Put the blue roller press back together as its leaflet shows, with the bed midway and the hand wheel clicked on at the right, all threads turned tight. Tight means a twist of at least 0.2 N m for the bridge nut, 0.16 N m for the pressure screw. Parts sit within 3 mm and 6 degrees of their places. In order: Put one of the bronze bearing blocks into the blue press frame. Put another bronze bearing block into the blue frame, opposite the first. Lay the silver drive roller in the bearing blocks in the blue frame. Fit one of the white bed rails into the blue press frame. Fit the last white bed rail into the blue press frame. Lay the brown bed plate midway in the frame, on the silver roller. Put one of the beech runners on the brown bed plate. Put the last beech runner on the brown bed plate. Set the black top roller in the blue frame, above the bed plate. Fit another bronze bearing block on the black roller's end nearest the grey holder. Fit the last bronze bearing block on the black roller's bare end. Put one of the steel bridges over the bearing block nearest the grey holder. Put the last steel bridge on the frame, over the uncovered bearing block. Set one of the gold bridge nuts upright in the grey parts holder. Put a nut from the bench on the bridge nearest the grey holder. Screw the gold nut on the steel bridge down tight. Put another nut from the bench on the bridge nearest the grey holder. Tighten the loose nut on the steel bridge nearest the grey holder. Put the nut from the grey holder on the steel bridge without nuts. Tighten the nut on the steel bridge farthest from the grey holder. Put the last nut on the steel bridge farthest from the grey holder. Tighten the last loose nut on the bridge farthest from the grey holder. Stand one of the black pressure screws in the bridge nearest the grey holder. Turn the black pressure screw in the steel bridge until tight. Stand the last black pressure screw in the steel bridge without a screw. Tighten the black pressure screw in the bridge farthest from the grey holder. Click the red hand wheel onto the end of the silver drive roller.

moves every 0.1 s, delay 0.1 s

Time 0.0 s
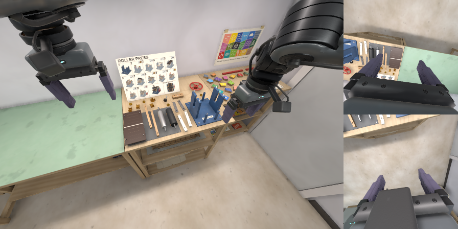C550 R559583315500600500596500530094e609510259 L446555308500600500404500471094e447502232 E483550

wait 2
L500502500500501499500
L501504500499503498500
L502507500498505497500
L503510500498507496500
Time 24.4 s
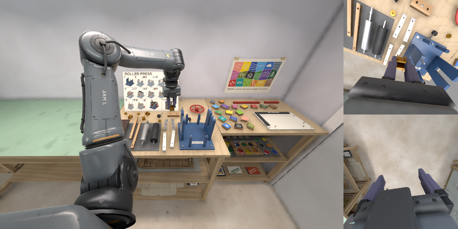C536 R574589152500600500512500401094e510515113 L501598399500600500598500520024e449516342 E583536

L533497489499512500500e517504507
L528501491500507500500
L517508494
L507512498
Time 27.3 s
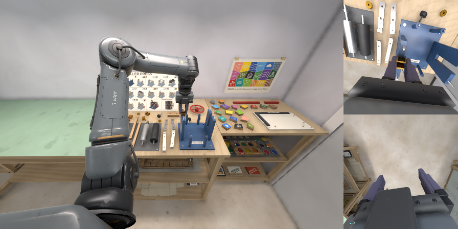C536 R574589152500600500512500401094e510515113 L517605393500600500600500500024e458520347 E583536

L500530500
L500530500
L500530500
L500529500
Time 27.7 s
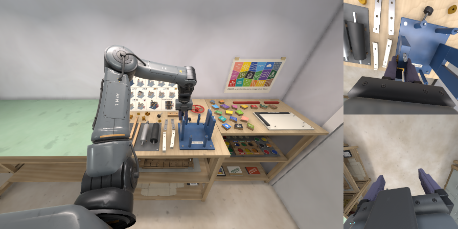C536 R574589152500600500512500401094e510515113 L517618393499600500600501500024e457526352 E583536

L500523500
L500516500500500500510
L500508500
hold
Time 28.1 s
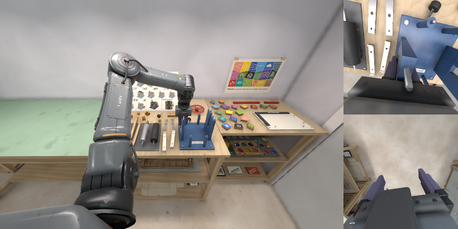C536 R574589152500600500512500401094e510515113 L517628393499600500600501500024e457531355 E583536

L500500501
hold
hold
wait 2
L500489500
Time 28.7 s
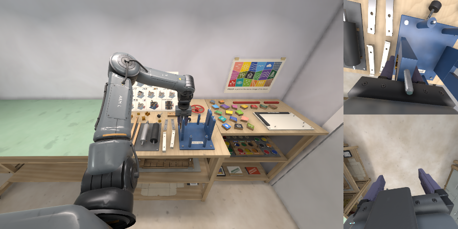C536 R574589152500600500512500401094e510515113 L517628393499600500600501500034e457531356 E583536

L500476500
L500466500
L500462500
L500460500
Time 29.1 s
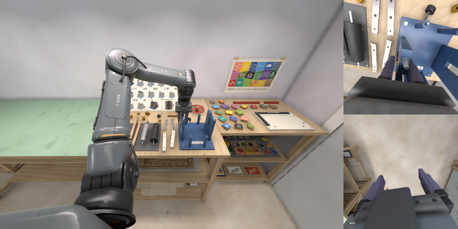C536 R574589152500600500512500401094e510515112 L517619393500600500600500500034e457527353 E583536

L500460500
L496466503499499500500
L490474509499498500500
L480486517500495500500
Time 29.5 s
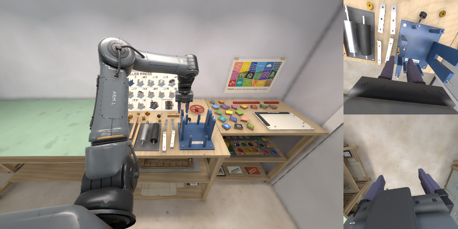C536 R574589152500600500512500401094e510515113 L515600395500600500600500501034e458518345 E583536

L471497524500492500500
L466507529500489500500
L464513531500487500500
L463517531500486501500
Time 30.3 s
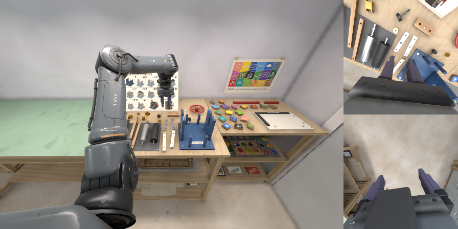C536 R574589152500600500512500401094e510515112 L488607418500600500594500534034e452526352 E583536

L463519531501485500500
L463519531501485501500
L463519532501486501500
L463520532500486500500
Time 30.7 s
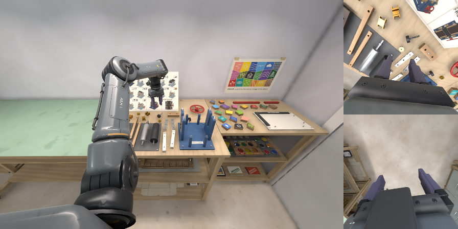C536 R574589152500600500512500401094e510515112 L472616432500600499584500555045e453536358 E583536

L464522531500485500500
L466525531501485500500
L468528529501487500500
L473532522501490501500
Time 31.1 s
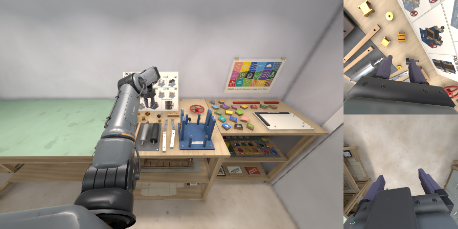C536 R574589152500600500512500401094e510515112 L454627448500600499568500574045e461559367 E583536

L481535515501493501500
L491530509
L498522504
L501512502
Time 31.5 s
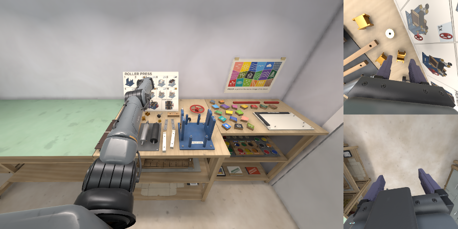C536 R574589152500600500512500401094e510515113 L446639453499600499561501579045e459569369 E583536

hold
hold
hold
hold
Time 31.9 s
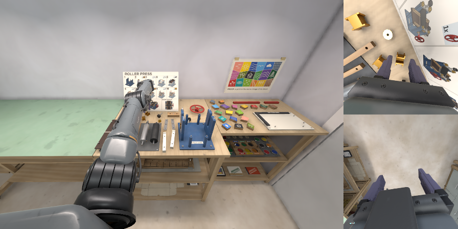C536 R574589152500600500512500401094e510515112 L447642453499600500561500579045e459571369 E583536

L500506500500499500500
L500512500
L500514499500499499500
L500512500500499499500
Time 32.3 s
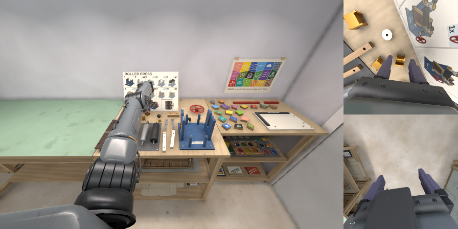C536 R574589152500600500512500401094e510515113 L447645453500600500560500580045e459572369 E583536

L500507500500499500500
hold
hold
L500500501500500500460
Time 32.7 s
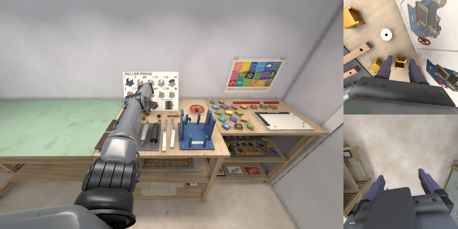C536 R574589152500600500512500401094e510515113 L447648453500600500560500580045e458573369 E583536

L500500500500500500460
L500500500500500500460
L500500500500500500460
hold
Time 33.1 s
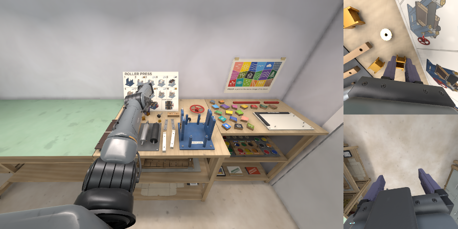C536 R574589152500600500512500401094e510515113 L447648453500600500559500580024e458573369 E583536

hold
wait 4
L500490500
L502480500
L512473499500501500500
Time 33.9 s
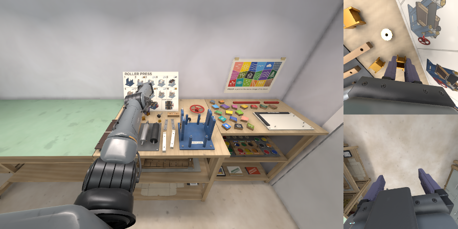C536 R574589152500600500512500401094e510515113 L447647453500600500559500580024e458573369 E583536

L522471495500503500500
L532470491500505500500
L539472488499508500500
L542474485499510500500
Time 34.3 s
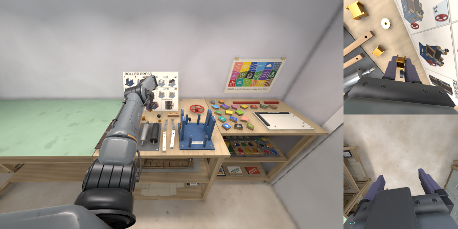C536 R574589152500600500512500401094e510515113 L455634451500600500563500578024e462561368 E583536

L542477482500511500500
L542478481500511500500
L543479480499511500500
L543481479499511500500
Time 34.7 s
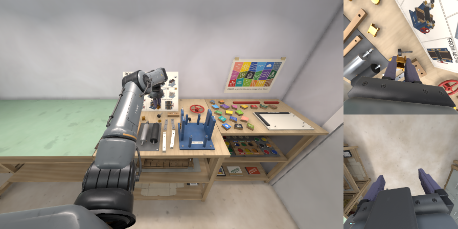C536 R574589152500600500512500401094e510515113 L474624444500600500575500567024e465546363 E583536

L543482479500511499500
L543482478500511499500
L543482478499511500500
L543484477499511500500
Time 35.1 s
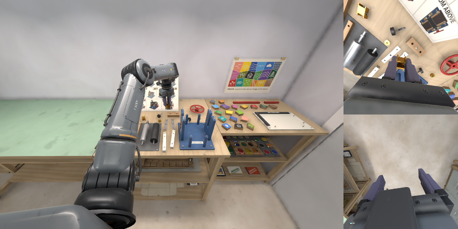C536 R574589152500600500512500401094e510515113 L493616434500600500585500553024e469535358 E583536

L542485476500511500500
L542484476500511500500
L542485476500511499500
L543486476500512499500
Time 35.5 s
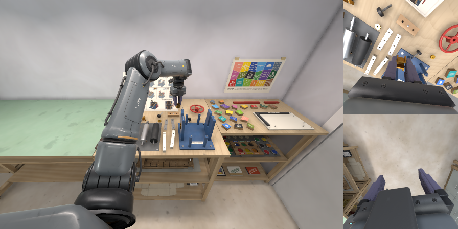C536 R574589152500600500512500401094e510515113 L512608423499600500593501537024e476528353 E583536

L542486475499512500500
L543486475499511500500
L543487475500511500500
L542488474500511500500
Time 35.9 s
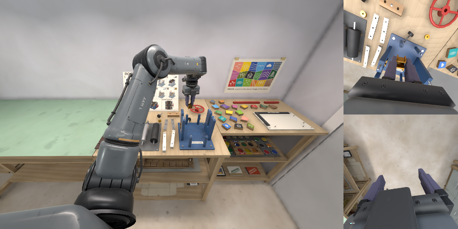C536 R574589152500600500512500401094e510515113 L531602412500600500598500520024e485524347 E583536

L542488474500510499500
L541490475500509499500
L539492475500507500500
L532497479500504500500
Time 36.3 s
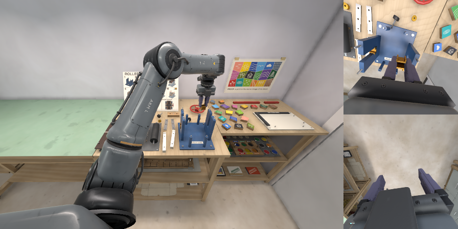C536 R574589152500600500512500401094e510515113 L550597401500600500600500505024e495522340 E583536

L524502485500502500500
L513508492
L505511497
L500508500
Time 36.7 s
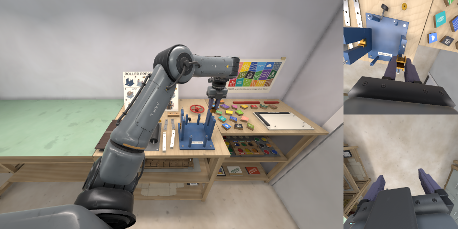C536 R574589152500600500512500401094e510515113 L561598394500600500600500501024e501523337 E583536

hold
hold
hold
hold
L500504500497501500500
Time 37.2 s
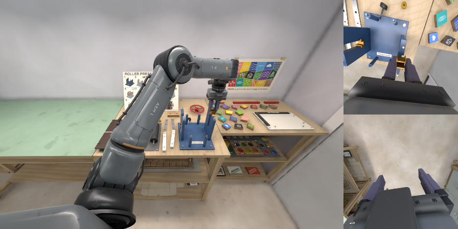C536 R574589152500600500512500401094e510515113 L561600394500600500600500501024e501523338 E583536

L500507499496501500500
L499507500497500500500
L500504500
L500504500
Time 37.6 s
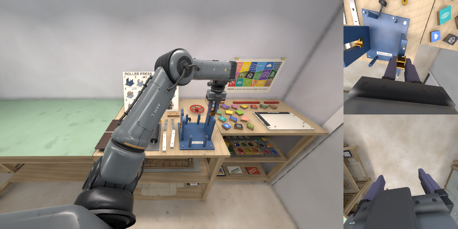C536 R574589152500600500512500401094e510515113 L561603394500600496600500500024e502525339 E583536

L500504500
L500502500
hold
hold
L500513500
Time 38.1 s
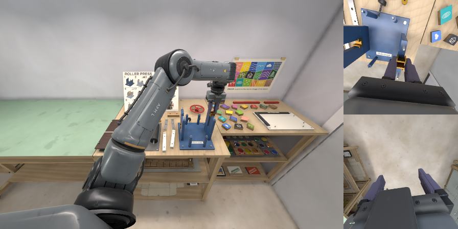C536 R574589152500600500512500401094e510515113 L561604394500600496600500500024e501526340 E583536

L500526500
L500531499
L501529500
L500530500500500499500
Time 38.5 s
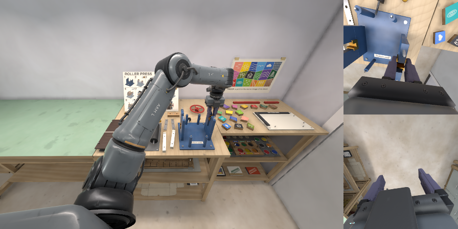C536 R574589152500600500512500401094e510515113 L561613394499600496600501500024e501529343 E583536

L500529500
L500523500
L500516500500500500510
L500508500
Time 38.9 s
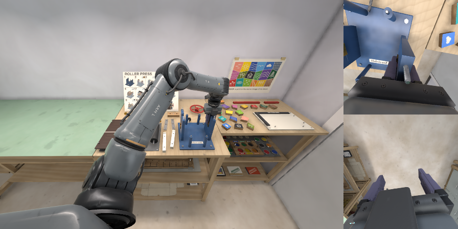C536 R574589152500600500512500401094e510515113 L561626394500600496600500500024e500534347 E583536

hold
L500501500
hold
hold
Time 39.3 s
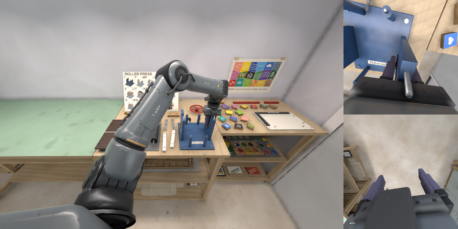C536 R574589152500600500512500401094e510515112 L561628394500600496600500500034e500535347 E583536

hold
hold
L500489499
L500476499
L501466501
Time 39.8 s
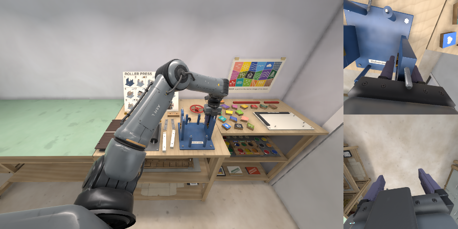C536 R574589152500600500512500401094e510515113 L561624393500600496600500500034e500534347 E583536

L500461501
L500461500
L499465500
L492473500
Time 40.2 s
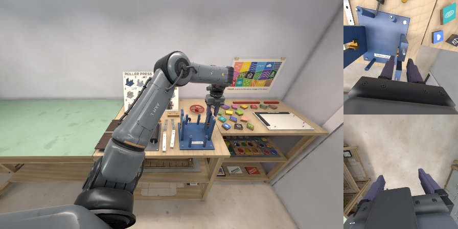C536 R574589152500600500512500401094e510515113 L561606394500600496600500500034e501526341 E583536

L484481501
L470487503
L458490504e465486506
L451493505e457491511
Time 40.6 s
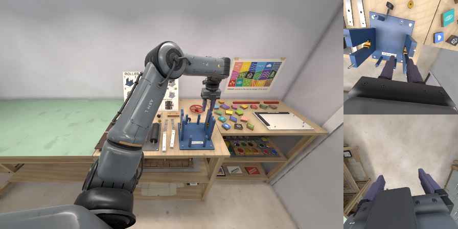C536 R574589152500600500512500401094e510515112 L551600394500600496600500500034e495521340 E583536

L448494505501500500500e454494511
L446495504e453494507
L446496504
L446498505500500501500
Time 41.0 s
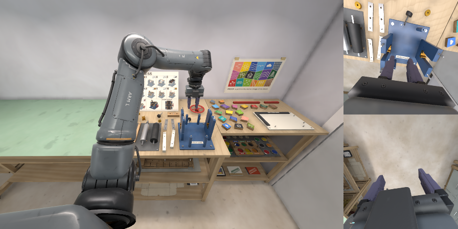C536 R574589152500600500512500401094e510515112 L528597396501600497600499500034e474518344 E583536

L446501505501500501516
L446505505
L447508505
L449513504
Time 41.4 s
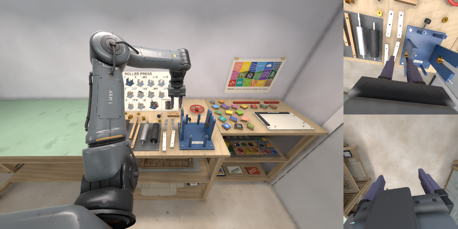C536 R574589152500600500512500401094e510515112 L504598399501600498600499500034e454516343 E583536

L451519504
L453524504501500501500e466512500
L454527504e465517502
L456530503
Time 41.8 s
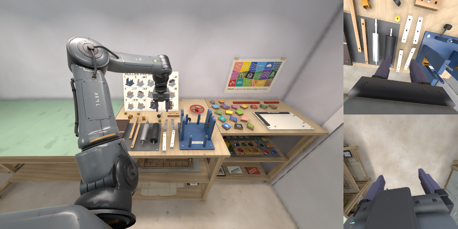C536 R574589152500600500512500401094e510515112 L482607401500600499600500500050e438520342 E583536

L458533504
L460534504501500500500
L461535504
L466534503
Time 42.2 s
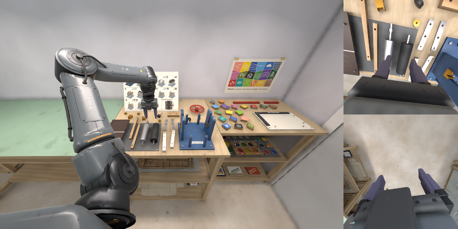C536 R574589152500600500512500401094e510515112 L464622402500600499600500500050e426526342 E583536

L473532502
L484526501
L493519501
L498511500
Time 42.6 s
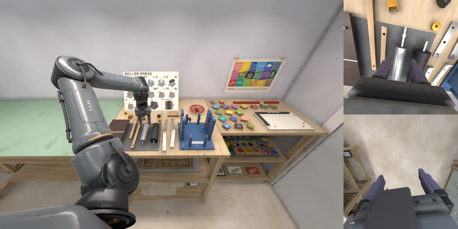C536 R574589152500600500512500401094e510515113 L454635403500600499600500500050e421531343 E583536

hold
hold
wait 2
L501506490
L501513481
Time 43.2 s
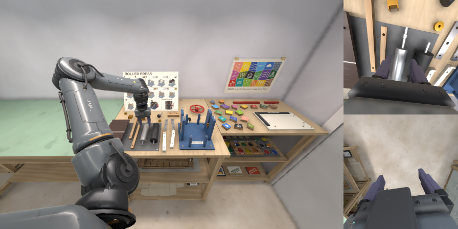C536 R574589152500600500512500401094e510515113 L454637403500600500600500500050e421533344 E583536

L500518481
L500520486
L501520489
L501518491500501500500
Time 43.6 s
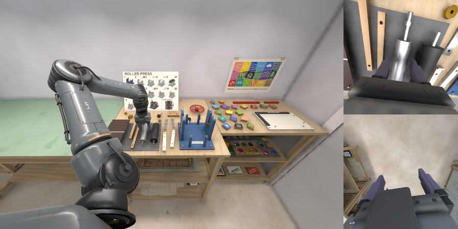C536 R574589152500600500512500401094e510515113 L454644396500600500600500500050e418534343 E583536

L500511496
hold
hold
L500499500500500500460
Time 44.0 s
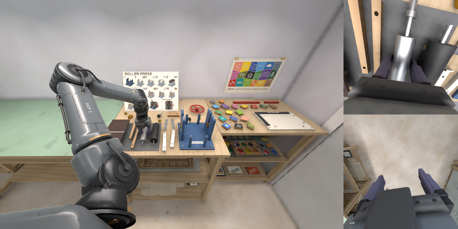C536 R574589152500600500512500401094e510515113 L454649393500600500600500499050e417536344 E583536

L500500500500500500460
L500500500500500500460
hold
L500500500500500500460
hold
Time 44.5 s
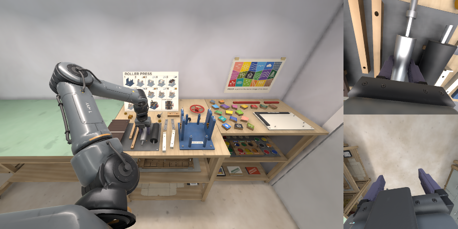C536 R574589152500600500512500401094e510515113 L454649393500600500600500499039e417536344 E583536

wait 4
L501488500
L502475500500501500500
L507461501500504500500
L513453501500509500500
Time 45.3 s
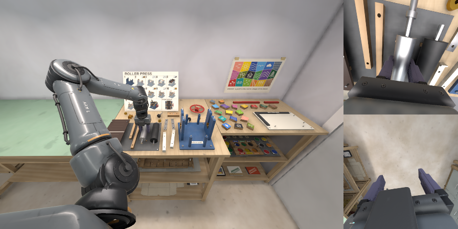C536 R574589152500600500512500401094e510515113 L455642393500600500600500498039e417533342 E583536

L518453501500514500500
L521457501500517500500e506488494
L523461500500519500500e500501501
L524462500500519500500e503502504
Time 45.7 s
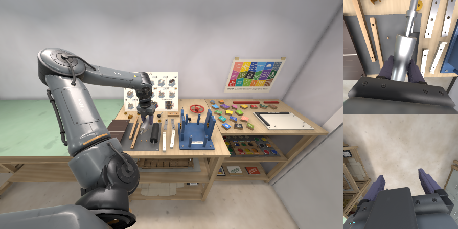C536 R574589152500600500512500401094e510515113 L464621393500600500596500472039e419526337 E583536

L526464500500518500500
L528465501500518500500
L529466501500519500500
L530468500500519500500
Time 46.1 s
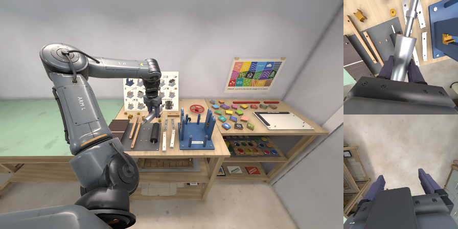C536 R574589152500600500512500401094e510515113 L475607393500600500586500449039e424523338 E583536

L532471500500518500500
L535473500500518500500
L538477500499519500500
L539482500499518500500
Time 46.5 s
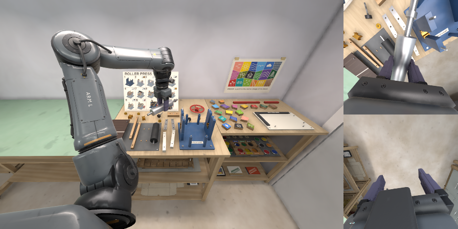C536 R574589152500600500512500401094e510515113 L492594393499600500565500424039e440515338 E583536

L541487500500518499500
L542491500500519499500
L543495500500519500500e533500507
L543497500500518500500e532504509
